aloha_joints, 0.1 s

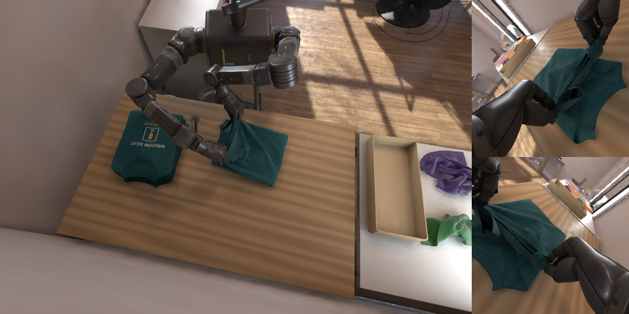R joints 93 37 -82 84 111 -64 -42, 540 -85 98, 0 5 -100, 12 99 5, 0, tips 14 42 124, 23 54 127, 2 47 125, -13 47 122, -28 49 109. L joints 121 -7 -104 113 94 -104 163, 340 -26 98, 3 4 -100, -67 -74 -5, 0, tips 16 -38 125, 21 -53 126, 6 -51 127, -13 -48 122, -28 -49 109. Torso joints 208. Base. Camera 968 -4 1070, -40 -1 -92, 0 100 -1
[2.109, -0.127, -1.820, 1.969, 1.648, -1.822, 2.841, 0.00, 0.016, -0.038, 0.125, 0.021, -0.053, 0.126, 0.006, -0.051, 0.127, -0.013, -0.048, 0.122, -0.028, -0.049, 0.109, 1.623, 0.648, -1.432, 1.470, 1.945, -1.109, -0.726, 0.00, 0.014, 0.042, 0.124, 0.023, 0.054, 0.127, 0.002, 0.047, 0.125, -0.013, 0.047, 0.122, -0.028, 0.049, 0.109, 0.208, 0.000, 0.000, 0.000]

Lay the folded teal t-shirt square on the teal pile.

[2.058, -0.157, -1.812, 1.950, 1.619, -1.864, 2.864, 0.00, 0.020, -0.077, 0.105, 0.019, -0.031, 0.116, 0.005, -0.037, 0.120, -0.013, -0.048, 0.122, -0.028, -0.049, 0.109, 1.601, 0.675, -1.428, 1.486, 1.951, -1.094, -0.747, 0.00, 0.020, 0.078, 0.104, 0.019, 0.032, 0.115, 0.005, 0.037, 0.119, -0.013, 0.047, 0.122, -0.028, 0.050, 0.109, 0.209, 0.000, 0.000, 0.000]
